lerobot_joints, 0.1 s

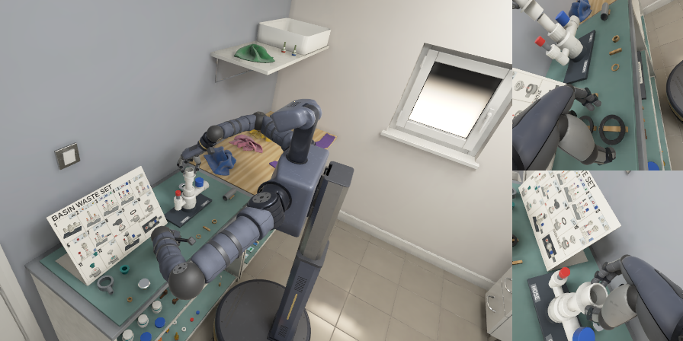R joints 85 37 -83 113 61 -70 50, 522 -47 255, 0 0 -100, 87 50 0, 33, tips 15 23 124, 23 70 125, 6 71 125, -10 42 56, -22 41 51. L joints 64 74 -93 114 96 -37 -41, 408 248 72, 0 1 -100, -35 94 1, 72, tips 15 -3 124, 24 -90 126, 7 -90 125, -10 -41 65, -22 -39 60. Torso joints 722. Base. Camera -96 983 1131, 23 -79 -57, -92 -37 14
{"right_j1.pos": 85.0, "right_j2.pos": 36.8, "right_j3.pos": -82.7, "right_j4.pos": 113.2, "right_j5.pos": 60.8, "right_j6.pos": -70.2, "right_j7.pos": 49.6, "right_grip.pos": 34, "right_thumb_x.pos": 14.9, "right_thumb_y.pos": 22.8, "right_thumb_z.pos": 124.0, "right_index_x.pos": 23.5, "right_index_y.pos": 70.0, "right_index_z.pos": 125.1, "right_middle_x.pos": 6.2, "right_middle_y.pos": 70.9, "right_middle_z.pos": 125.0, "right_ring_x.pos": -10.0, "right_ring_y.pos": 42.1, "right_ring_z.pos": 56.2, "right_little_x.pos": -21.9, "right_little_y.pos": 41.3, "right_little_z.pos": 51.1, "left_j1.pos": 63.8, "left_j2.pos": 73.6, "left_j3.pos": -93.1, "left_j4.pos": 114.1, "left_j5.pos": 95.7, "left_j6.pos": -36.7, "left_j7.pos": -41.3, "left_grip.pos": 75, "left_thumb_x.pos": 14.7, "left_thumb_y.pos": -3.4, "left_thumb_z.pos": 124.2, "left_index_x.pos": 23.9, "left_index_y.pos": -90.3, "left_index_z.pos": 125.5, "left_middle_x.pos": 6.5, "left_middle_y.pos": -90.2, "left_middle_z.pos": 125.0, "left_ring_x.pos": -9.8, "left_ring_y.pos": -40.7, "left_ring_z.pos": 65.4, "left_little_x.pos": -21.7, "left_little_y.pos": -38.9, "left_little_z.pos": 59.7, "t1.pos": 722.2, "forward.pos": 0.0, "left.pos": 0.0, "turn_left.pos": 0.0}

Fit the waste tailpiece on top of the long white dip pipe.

{"right_j1.pos": 84.3, "right_j2.pos": 36.9, "right_j3.pos": -83.0, "right_j4.pos": 113.4, "right_j5.pos": 59.9, "right_j6.pos": -69.8, "right_j7.pos": 49.9, "right_grip.pos": 19, "right_thumb_x.pos": 15.8, "right_thumb_y.pos": 38.5, "right_thumb_z.pos": 120.1, "right_index_x.pos": 22.5, "right_index_y.pos": 62.3, "right_index_z.pos": 123.9, "right_middle_x.pos": 6.1, "right_middle_y.pos": 62.8, "right_middle_z.pos": 122.7, "right_ring_x.pos": -10.2, "right_ring_y.pos": 42.3, "right_ring_z.pos": 56.0, "right_little_x.pos": -21.1, "right_little_y.pos": 40.5, "right_little_z.pos": 51.8, "left_j1.pos": 63.8, "left_j2.pos": 73.6, "left_j3.pos": -93.1, "left_j4.pos": 114.1, "left_j5.pos": 95.7, "left_j6.pos": -36.6, "left_j7.pos": -41.3, "left_grip.pos": 75, "left_thumb_x.pos": 14.8, "left_thumb_y.pos": -3.5, "left_thumb_z.pos": 124.2, "left_index_x.pos": 23.9, "left_index_y.pos": -89.6, "left_index_z.pos": 125.3, "left_middle_x.pos": 6.5, "left_middle_y.pos": -90.4, "left_middle_z.pos": 125.0, "left_ring_x.pos": -9.9, "left_ring_y.pos": -40.6, "left_ring_z.pos": 64.8, "left_little_x.pos": -21.4, "left_little_y.pos": -38.9, "left_little_z.pos": 59.7, "t1.pos": 722.2, "forward.pos": 0.0, "left.pos": 0.0, "turn_left.pos": 0.0}
